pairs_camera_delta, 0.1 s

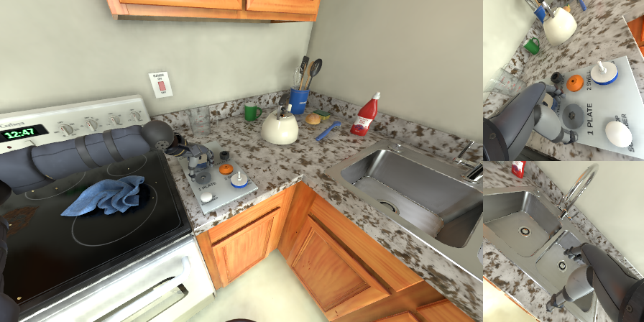R 573 149 220, 0 78 63, 75 -41 51, 96, tips 15 -12 123, 21 106 124, 4 106 125, -13 107 122, -28 104 102. L -144 34 590, 0 78 63, -48 55 -68, 76, tips 15 -1 125, 24 -92 126, 6 -93 125, -10 -40 66, -22 -39 60. Base. Head 4 39. Camera 447, 0 -78 -63

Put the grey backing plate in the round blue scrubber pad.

R: position x=+0 y=+0 z=+0 | L: position x=-1 y=+17 z=+14 rotation rx=+0.1 ry=+0.0 rz=-0.1 grip=+1 thumb thumb_x=+0 thumb_y=+0 thumb_z=+0 index index_x=+0 index_y=+0 index_z=+0 middle middle_x=+0 middle_y=+0 middle_z=+0 ring ring_x=+0 ring_y=+0 ring_z=+0 little little_x=+1 little_y=+0 little_z=-1 | base forward=+0 left=+0 turn_left=+0.0 | head pan=-0.1 tilt=+0.0
